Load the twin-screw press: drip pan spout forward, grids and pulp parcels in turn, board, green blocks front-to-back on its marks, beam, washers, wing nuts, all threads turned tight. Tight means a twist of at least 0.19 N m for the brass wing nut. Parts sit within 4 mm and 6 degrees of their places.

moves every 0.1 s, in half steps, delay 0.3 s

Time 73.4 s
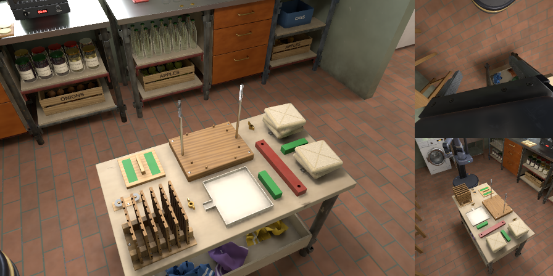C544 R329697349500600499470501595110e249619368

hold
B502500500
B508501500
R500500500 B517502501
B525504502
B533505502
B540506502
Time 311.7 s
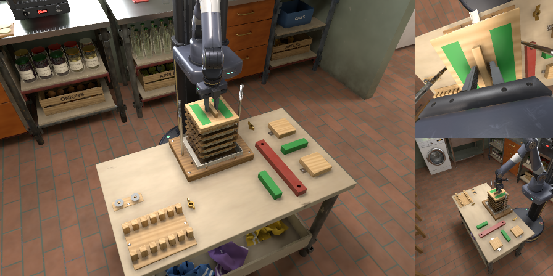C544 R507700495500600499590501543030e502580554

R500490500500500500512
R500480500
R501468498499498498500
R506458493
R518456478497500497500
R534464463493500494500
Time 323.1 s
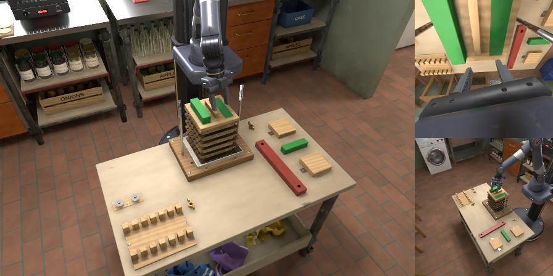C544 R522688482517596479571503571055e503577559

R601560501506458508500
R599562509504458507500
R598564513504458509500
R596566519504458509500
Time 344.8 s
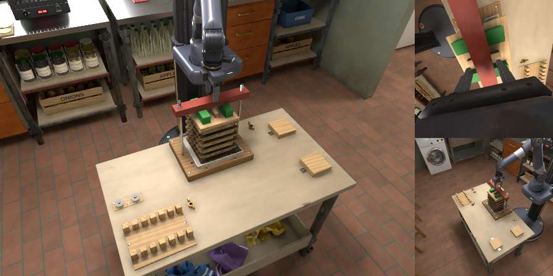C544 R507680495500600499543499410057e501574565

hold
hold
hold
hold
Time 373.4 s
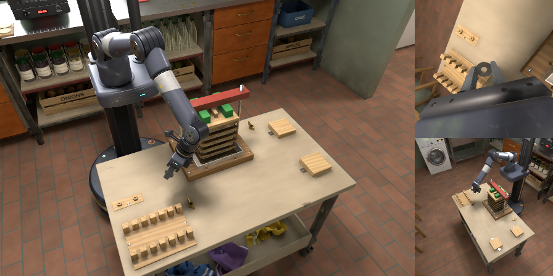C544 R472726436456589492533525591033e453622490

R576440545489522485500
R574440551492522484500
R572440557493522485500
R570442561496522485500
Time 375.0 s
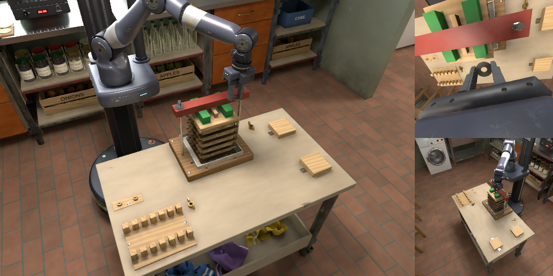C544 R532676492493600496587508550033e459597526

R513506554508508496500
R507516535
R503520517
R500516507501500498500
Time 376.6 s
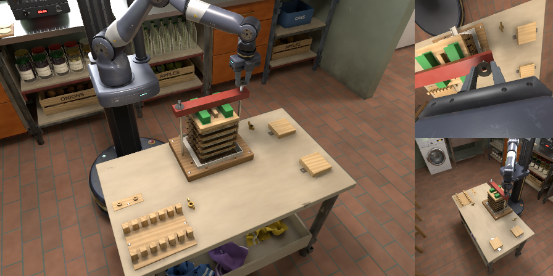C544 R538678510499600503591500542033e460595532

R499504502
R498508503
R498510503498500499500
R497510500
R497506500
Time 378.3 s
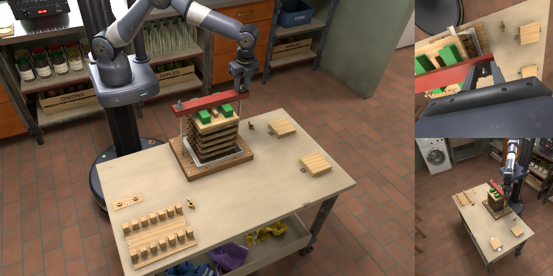C544 R538685510499600502591500542033e462597532

hold
hold
hold
R498492499
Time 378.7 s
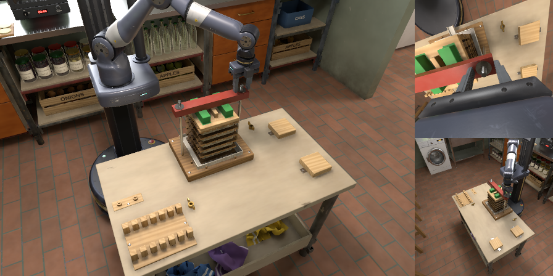C544 R538685510499600502591500542048e462597532

R500484500
R498472506500500500500
R495466516500500503500
R495472534502498504500
R502486548504496505500
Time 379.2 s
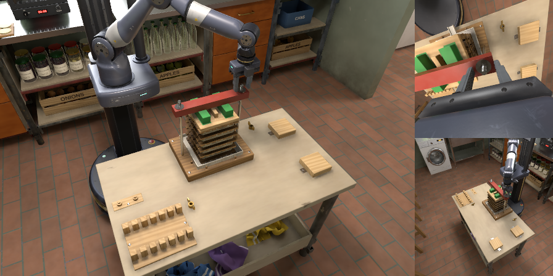C544 R538682511499600502591500542048e461596533

R514512562504496505500
R528540567503494502500
R543566563501494498500
R553580553499496494500
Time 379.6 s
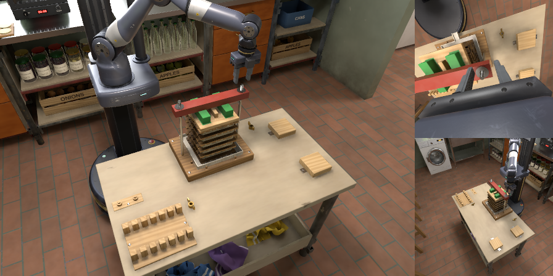C544 R539679520495600504590502544048e463597537

R557592541498498493500
R555598530496500492500
R546606521496502492500
R535608513496504495500
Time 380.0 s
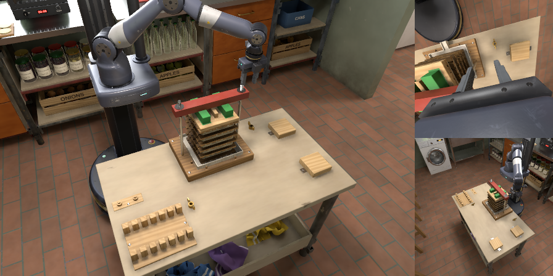C544 R550697533497600504588501547048e473609541

R522616511497504498500
R510616507498504499500
R501610506498504499500
R496598505498504499500
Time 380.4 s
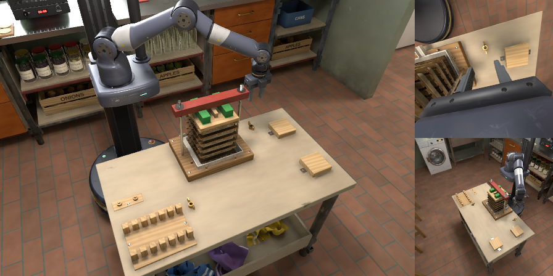C544 R559721537500600501589499546048e482626543

R495584504498504499500
R496572502
R497554500
R499536502
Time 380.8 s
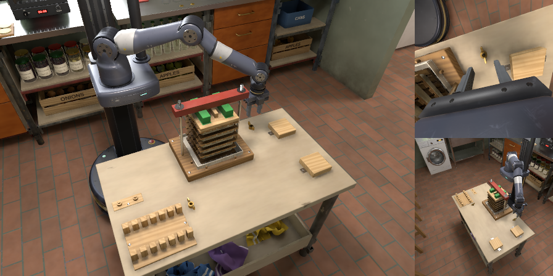C544 R559744538500600500590500543048e486641544

R497522500
R497514500
hold
hold
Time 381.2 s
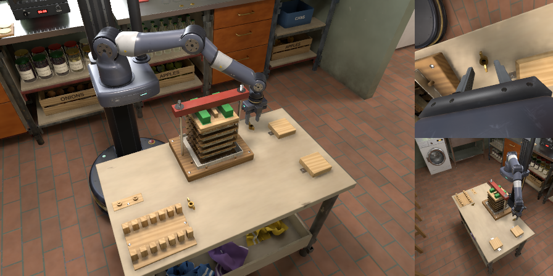C544 R559754538500600500590500543048e487648544

hold
R497506500500500500490
R499514502
R499524502
R499530502
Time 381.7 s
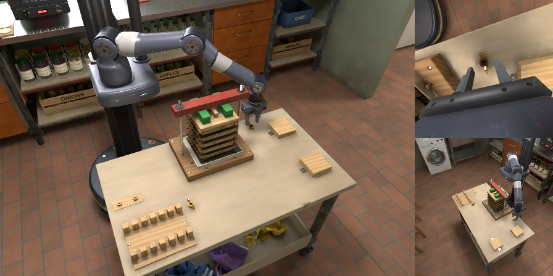C544 R559754538501600500590500543047e488650544

R497528500500502500500
R499518502
hold
R497500500
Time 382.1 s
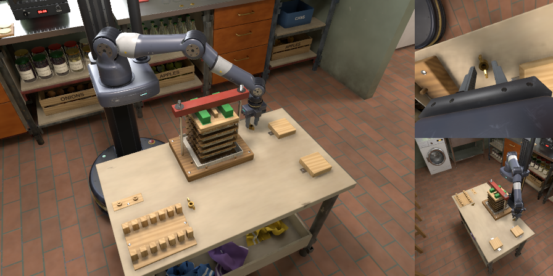C544 R559761538500600500591500542038e488655544

hold
hold
R500498500498500499462
hold
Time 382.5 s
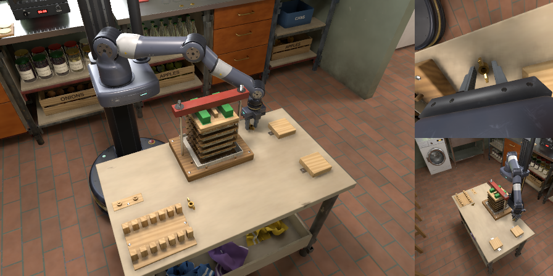C544 R559762538500600500591500542038e488656544

hold
R497498500
hold
hold
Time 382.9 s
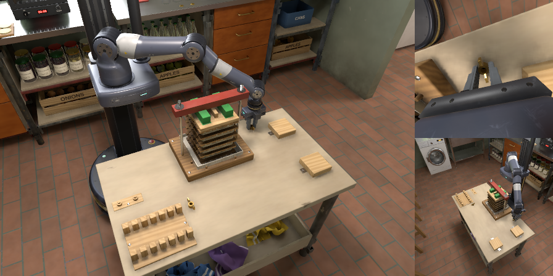C544 R559762538501600499591500542023e488656544

R499492502
R499486502
R500470500
R498456499503500500500
R502432497507502500500
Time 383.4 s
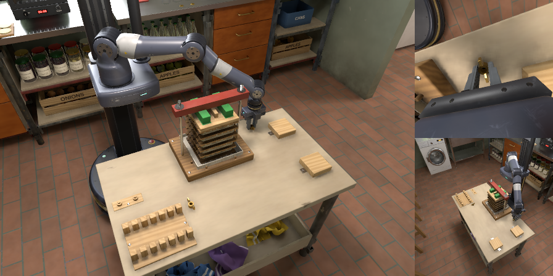C544 R559761538501600499591500542022e488655544

R505414494509502501500
R506396492508500499500
R505386489507498498500
R506374485504496495500
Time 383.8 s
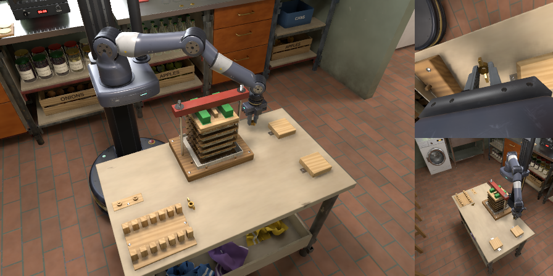C544 R560750538501600502591499541022e487645543

R502374484501494496500
R495374476498494496500
R488378469497496498500
R480382463498498496500
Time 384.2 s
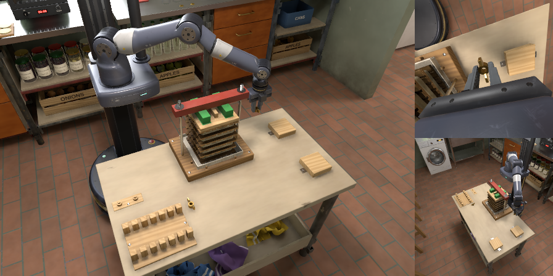C544 R562725535503600506590494543022e482628541

R474384461
R465386457498498499500
R457394454496500499500
R447404451493502502500
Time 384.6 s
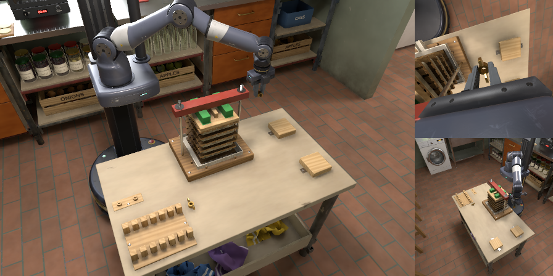C544 R559698528506600505589492545022e474611538

R437418451494502505500
R436446456494504508500
R444472464496504509500
R462498477498504506500
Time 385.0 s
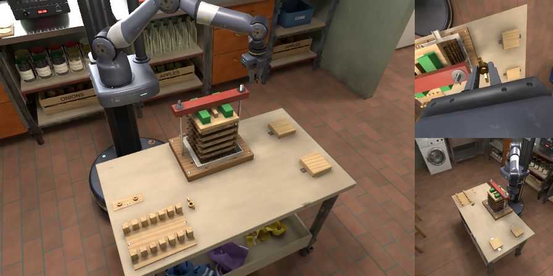C544 R549676517506600501589494545022e463598535

R478514489
R490518497499500502500
R496512499
hold
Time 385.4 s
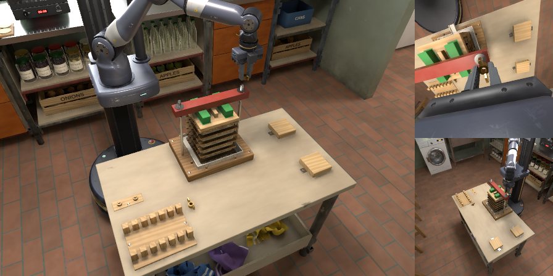C544 R539672510501600499590500543022e459594534

R497500500
hold
hold
hold
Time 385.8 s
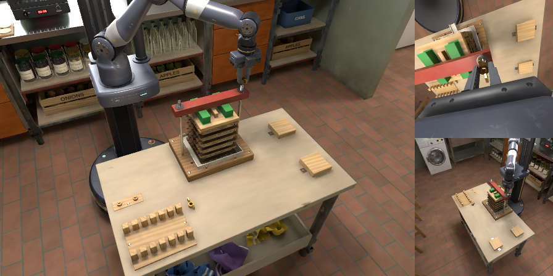C544 R538674510500600499590500543022e459594534

R498500499
R498504499
R496508499501502498500
R496508499
R498508499
R497510500
